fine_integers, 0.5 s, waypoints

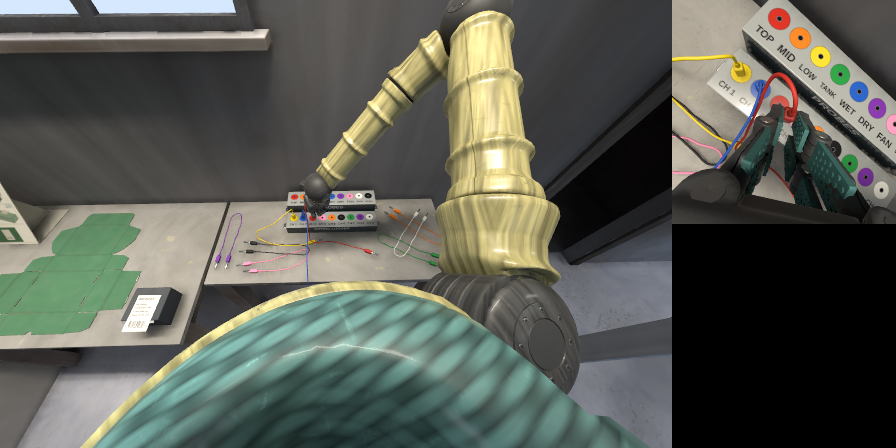R 642 -254 141, 37 -8 -92, -10 -99 5, 13. Base. Head -30 54. Camera 113 -38 840, 50 -29 -81, -51 -86 0
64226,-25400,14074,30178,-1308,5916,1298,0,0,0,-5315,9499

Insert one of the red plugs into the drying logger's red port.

65973,-25042,11629,30072,-2258,7693,668,7,-1,0,-5288,9481
